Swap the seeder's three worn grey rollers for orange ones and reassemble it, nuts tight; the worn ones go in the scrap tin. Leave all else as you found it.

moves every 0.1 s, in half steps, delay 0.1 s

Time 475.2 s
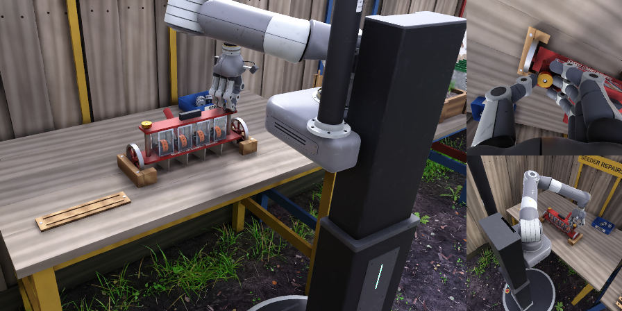C528 R501634599500600500439500421026t500476676i530518677m500525678r470517677e474542506

Rt500508498i500499500m500491498r500499500
hold
Rt500506498m500493498
Rt500502499i500501500m500498499r500501500
Rt500499500m500501500
Rt500498500i500503500m500502500r500503500
Rt500497500i500504500m500503500r500504500
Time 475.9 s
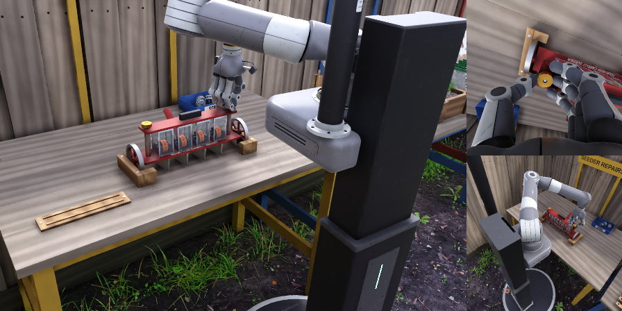C528 R501634599500600500437500422027t500476676i530518677m500526679r470517677e474543506

R500500500t500496500i500505500m500504500r500505500
Rt500493500i500509501m500508500r500510501
Ri500508501m500506500r500509501
Ri500506501m500503500r500507501
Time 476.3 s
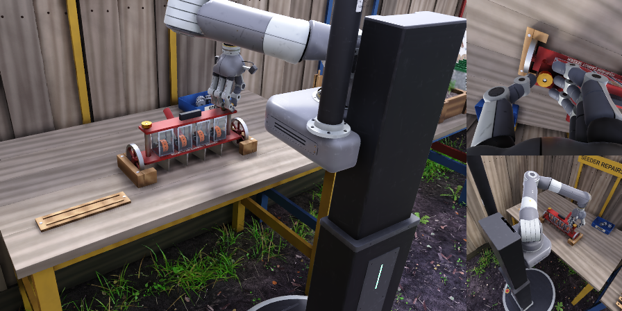C528 R501634599500600500438500422036t500471676i530524677m500530679r470523677e474543506

hold
R500500500500496500500
R499500498500472500500i500501500m500499499r500501500
R499500498500446500500
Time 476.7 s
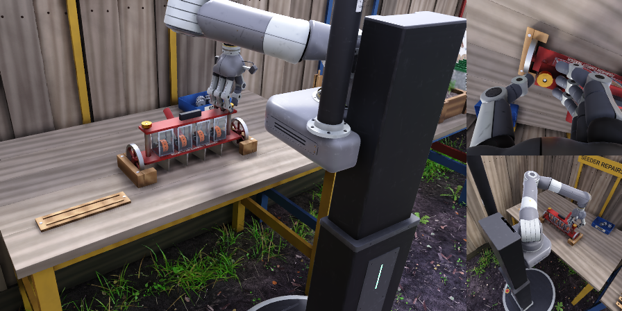C528 R500634599500600500439500421043t500467676i530530678m500533679r470530678e474543506

R502500499500420500500
R502498499500400500500m500498500
R500498500500394500500e520446514
R500500500500392500500
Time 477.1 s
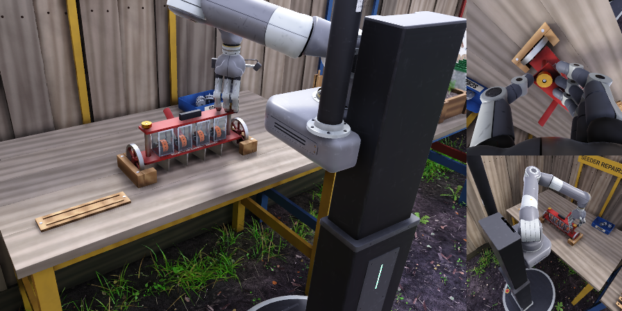C528 R500634599500600500492500400042t500467676i530530678m500532678r470530678e477533508

R499500498500392500500
R500498500500392500500
R502498499502394499500
R500500500500394500500
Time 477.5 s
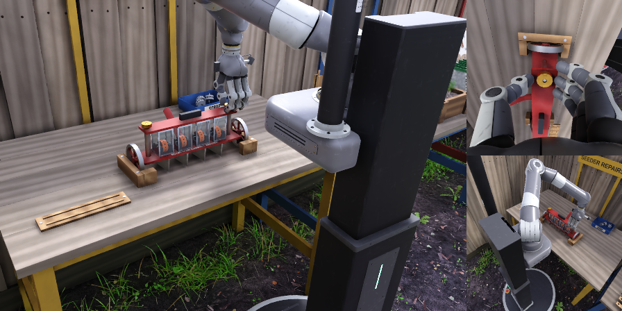C528 R500634599500600500568500426040t500467676i530530678m500530678r470530678e483520512

R500500500500392500500
R501500502500392500500e534454524
R500500500500394500500
R499500498500394500500
